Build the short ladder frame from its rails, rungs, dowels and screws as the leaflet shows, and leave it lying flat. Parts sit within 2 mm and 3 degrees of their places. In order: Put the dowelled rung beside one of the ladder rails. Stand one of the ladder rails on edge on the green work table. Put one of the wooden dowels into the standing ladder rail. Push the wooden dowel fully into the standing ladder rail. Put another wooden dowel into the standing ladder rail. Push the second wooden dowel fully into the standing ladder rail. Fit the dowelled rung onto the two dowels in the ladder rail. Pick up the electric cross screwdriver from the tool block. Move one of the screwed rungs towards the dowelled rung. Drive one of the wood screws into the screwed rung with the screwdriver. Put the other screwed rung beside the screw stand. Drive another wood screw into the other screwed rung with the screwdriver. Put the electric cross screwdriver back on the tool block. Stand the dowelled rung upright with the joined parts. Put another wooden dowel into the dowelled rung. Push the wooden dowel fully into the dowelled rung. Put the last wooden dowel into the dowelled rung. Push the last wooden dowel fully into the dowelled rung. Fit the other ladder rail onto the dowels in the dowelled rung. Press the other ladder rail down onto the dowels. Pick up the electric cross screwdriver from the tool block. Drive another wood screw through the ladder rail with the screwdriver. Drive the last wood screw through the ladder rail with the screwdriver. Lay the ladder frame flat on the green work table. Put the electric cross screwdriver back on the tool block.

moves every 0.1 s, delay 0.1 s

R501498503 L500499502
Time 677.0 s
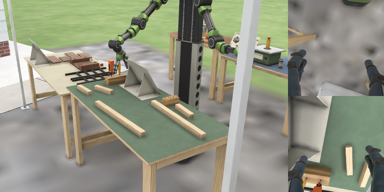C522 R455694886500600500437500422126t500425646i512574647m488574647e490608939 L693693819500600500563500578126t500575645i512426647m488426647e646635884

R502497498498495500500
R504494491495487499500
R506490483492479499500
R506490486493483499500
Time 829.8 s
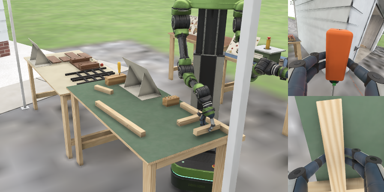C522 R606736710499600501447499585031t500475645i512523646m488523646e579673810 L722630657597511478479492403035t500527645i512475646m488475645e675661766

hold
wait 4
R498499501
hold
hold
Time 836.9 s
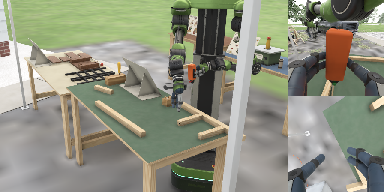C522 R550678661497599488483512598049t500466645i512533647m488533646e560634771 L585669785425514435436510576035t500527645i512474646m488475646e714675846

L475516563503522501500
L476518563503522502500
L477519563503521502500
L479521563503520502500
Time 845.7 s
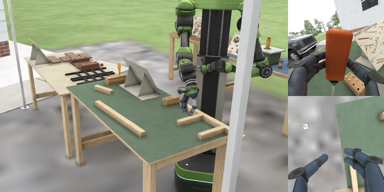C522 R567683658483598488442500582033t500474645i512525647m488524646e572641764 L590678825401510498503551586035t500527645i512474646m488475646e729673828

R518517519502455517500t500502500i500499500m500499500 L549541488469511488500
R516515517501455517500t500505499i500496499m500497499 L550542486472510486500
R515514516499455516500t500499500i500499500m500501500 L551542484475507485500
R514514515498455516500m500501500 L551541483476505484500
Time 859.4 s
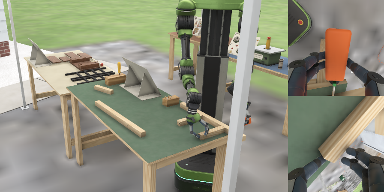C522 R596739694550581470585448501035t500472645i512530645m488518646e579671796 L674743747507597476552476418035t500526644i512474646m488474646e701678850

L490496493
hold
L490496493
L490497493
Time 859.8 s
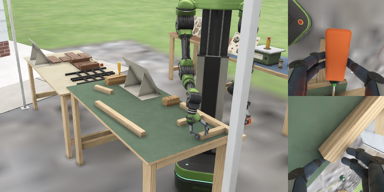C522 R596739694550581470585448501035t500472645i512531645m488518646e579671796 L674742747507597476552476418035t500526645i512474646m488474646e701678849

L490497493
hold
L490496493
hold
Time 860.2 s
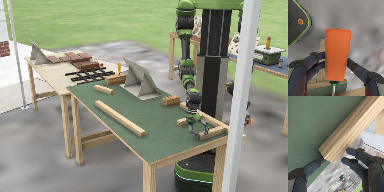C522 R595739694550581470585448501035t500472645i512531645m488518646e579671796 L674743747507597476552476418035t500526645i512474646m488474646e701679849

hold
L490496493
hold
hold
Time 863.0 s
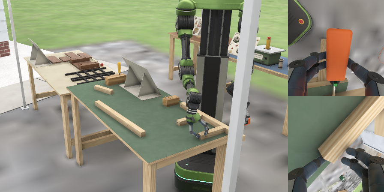C522 R595739694549582470586449502036t500471645i512530645m488518646e579672796 L673743746507597477552477418035t500527645i512475646m488475645e700679848

L489496491
hold
hold
hold
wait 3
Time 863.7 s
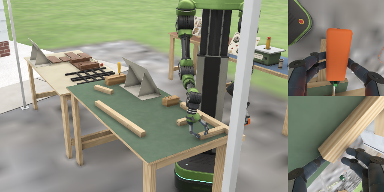C522 R595739694549582470586449502036t500471645i512530645m488518646e579672796 L672743746507597477552477418035t500527645i512475646m488475645e700679848

hold
hold
hold
hold
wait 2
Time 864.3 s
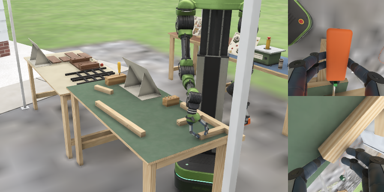C522 R595739694549582470586449502036t500471645i512530645m488518646e579672796 L672743746507597477552477418035t500527645i512475646m488475645e700679848

hold
hold
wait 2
R505509509t500505500i500497501 L493496494
R503502508t500501500i500499500 L497496497
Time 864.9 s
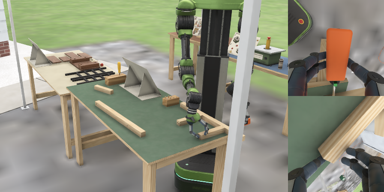C522 R595739694549582470586449502036t500471645i512530646m488518646e579672796 L672743746507597477552477418035t500527645i512475646m488475645e700679848

R503493507t500499500i500502500m500502500 L501496499
R503483507t500498500i500504500m500503500 L505496503
R503472505t500499499i500505500m500505500 L510496507
R502466504i500501500 L516497512
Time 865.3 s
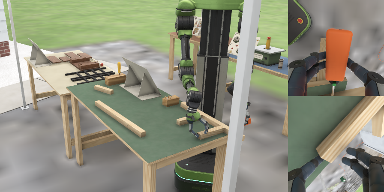C522 R595734695549582472586449500045t500465646i512533646m488521646e579673797 L674742746506597475551476417035t500526644i512474646m488474646e701678851

R501474503i500497500m500502500 L522499515m500530488
Rt500501500i500497500m500505500 L523499515
Ri500499501m500508501 L517499511
hold
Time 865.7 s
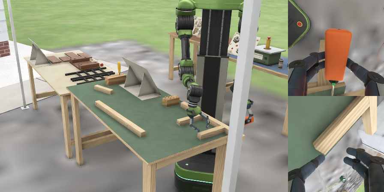C522 R596728696550582472586448500045t500467645i512531646m488527646e579673798 L681742751506596474551475418035t500526644i512473646m488474646e701675858

hold
Rm500503500
hold
R500499501
hold
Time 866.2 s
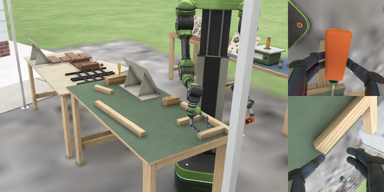C522 R596728696550582472586448500048t500467645i512532647m488532647e579673798 L682742751506596474551474418035t500526644i512473646m488474646e700675859

hold
L501499502
hold
hold
L500499501
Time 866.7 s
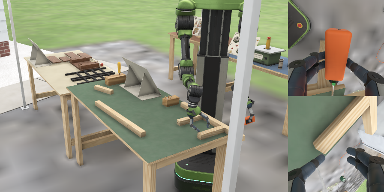C522 R596728695550582472586448500048t500467645i512532647m488532647e579672797 L682742751506596474551475418035t500526644i512474646m488474646e700675859

Lt500466484i500531488
hold
R500497501 L500497501
R500492501e500492499 L500491501e500493499
R500483501e500483499 L500482501e500484500
R500474501e500475499 L499473501e500476500
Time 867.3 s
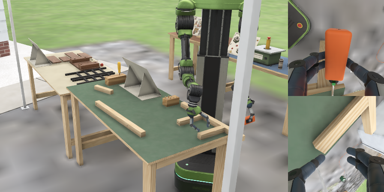C522 R596726695550582472586448500048t500467645i512532647m488532647e579670797 L682740751506596474551475418035t500526644i512474646m488474646e700673859

R499467502e500473499 L499466501e500473500
R499467502e500473499 L500467501e500473500
R499470501e500473499 L500469501e500474500
R500474501e500473498 L500473501e500474500
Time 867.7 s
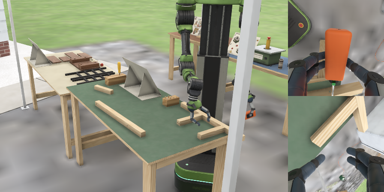C522 R596715696550582472586448500048t500467645i512532647m488532647e579661798 L682729751506596474551475418035t500526644i512474646m488474646e700663859

R500475501e500473498 L499474501e500474499
R500475501e500473499 L500474501e500474499
R500479501e500473499 L500478501e499475499
R500487501e500481499 L500486501e499482498
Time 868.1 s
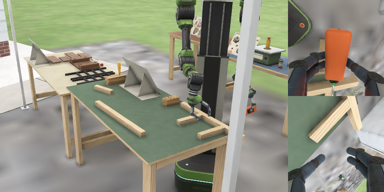C522 R596706695550582472586448500048t500467645i512532647m488532647e579652797 L682720751506596474551475418035t500526644i512474646m488474646e700654859

hold
hold
hold
hold
hold
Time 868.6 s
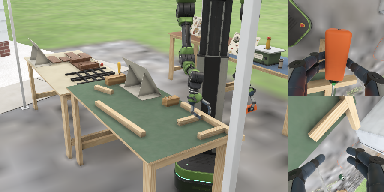C522 R596705695550582472586448500048t500467645i512532647m488532647e579650797 L682719751506596474551474418035t500526644i512474646m488474646e700652859

B499499500
Lm500531487 B492495500
B482488501
L499497504 B472481501
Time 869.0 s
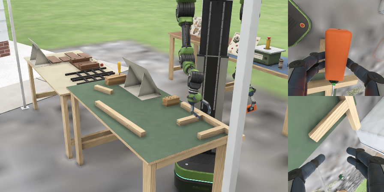C522 R595706698550582473586448500048t500467645i512532647m488532647e578650801 L681720754506597475551475418035t500526644i512474646m488474646e699652863

B463475501
B455470501
B449465501
B445463501
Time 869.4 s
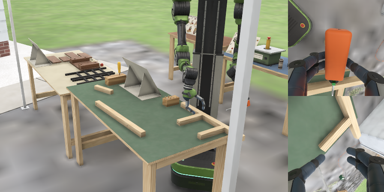C522 R587705719550582472586448500048t500467645i512532647m488532647e570650821 L673719775506596474551474418035t500526644i512474646m488474646e691651883

B444462501
B445463501
B448464501
B452468501
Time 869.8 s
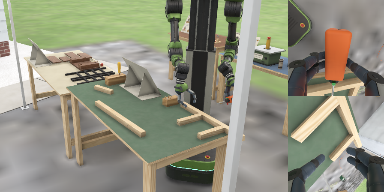C522 R577705745550582472586448501048t500467645i512532647m488532647e560650846 L663719801506596474551474418035t500526644i512474646m488474646e681652909

B459472501
B467478501
R501500499 B477484501
B487491501
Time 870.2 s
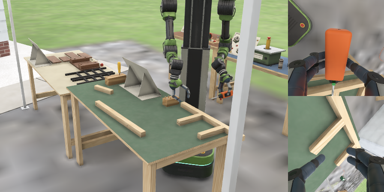C522 R571705761550582472585448501048t500467645i512532647m488532647e554650862 L656719818507596474551474418035t500526644i512474646m488474646e674652925

hold
Lt500466485i500531487m500532486
hold
hold
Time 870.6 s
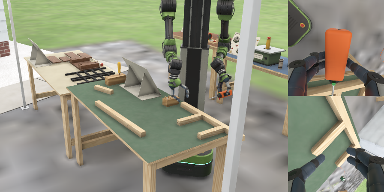C522 R571706761550582473586448501048t500467645i512532647m488532647e553650863 L656719818507596474551475418035t500526644i512474646m488474646e673652926

hold
hold
hold
hold
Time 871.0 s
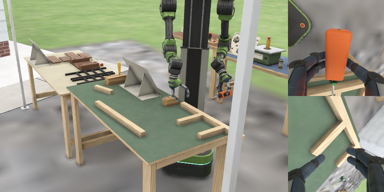C522 R571705762550582472586448501048t500467645i512532647m488532647e553650864 L656719819507596474551474418035t500526644i512474646m488474646e674652926

hold
R490502505501508497500t500495501i500505500m500504500
R478504512503517493500t500494501i500506500m500506500
R463506520505528489500t500495500
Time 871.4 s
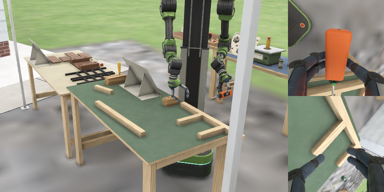C522 R568706763550581470584446493055t500463646i512535647m488535647e552651865 L657719818506596474551475418035t500526644i512474646m488474646e673652926

R454507524506535486500i500503500 L499497503500499501500
R447508528507540485500 L495495501500496505500
R444508529508542484500 L491492500499491511500
R443507531508543485500 L485488498499485518500
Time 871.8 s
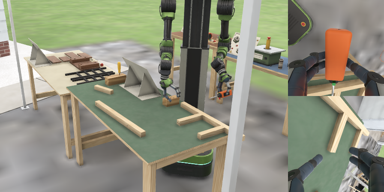C522 R551709771546576454561435455060t500461645i512537647m488538647e546655874 L655718818503597474556477420035t500526644i512474646m488474646e673652926

R443505533508543485500 L481485497499481523500
R443504535508543486500 L478484497500478526500
R443502537508542486500 L476483497501477527500
R444501538507541487500 L475483497501477528500
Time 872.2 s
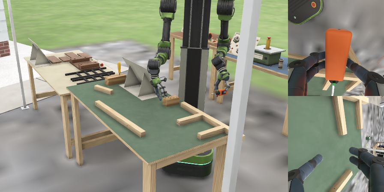C522 R530710781532574441518434427060t500461645i512538647m488538647e542658884 L647714817481594471578496438035t500526644i512474646m488474646e671652926

R444500538507540488500 L474483496502478529500
R445500539506539488500 L475483496502478529500
R446499540506539488500 L475483495503479529500
R448498541506539489500 L475484495504479529500
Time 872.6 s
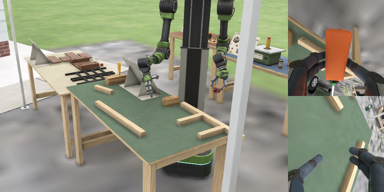C522 R510710794513576436472441424060t500461645i512538647m488538647e540660892 L638708815459584464588526460035t500526645i512474646m488474646e669653925

R449497542505538489500 L475484494504479529500
R449497543505538490500 L475485493505479529500
R449497544504537490500 L476486493505479529500
R450496544503537490500 L477487492506480529500
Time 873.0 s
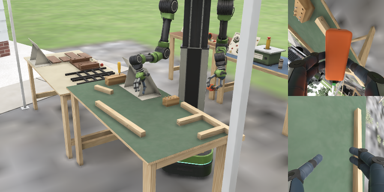C522 R491710809494579439434451443060t500461645i512538647m488538647e540660897 L628703812442568455580558484035t500526645i512474646m488474646e668654923

R450496544503537491500 L478487491507480530500
R451496545503538491500 L479487490507480530500
R451496545502537492500 L480487490507480530500
R452496546501537492500 L482487489507481529500
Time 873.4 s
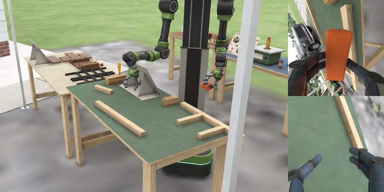C522 R473709824478583449410462477060t500461645i512538647m488538647e538661900 L620698808434549444556583507035t500526645i512474646m488474646e666655922

R453497547501537492500 L483487489508481530500
R453497548501538492500 L485487488508481530500
R454498548501538492500 L487487487508481530500
R454499549500538493500 L489486487508481530500
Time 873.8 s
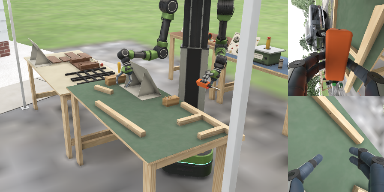C522 R456708840466586463406471519060t500461645i512538647m488538647e536660902 L615694803434531432519595524035t500527645i512474646m488475646e665655921

R455499549500539493500 L490485486508482530500
R456501551499539492500 L492484487509482530500
R458502552499540492500 L494484487509482530500
R459504553498542491500 L496483487509482530500
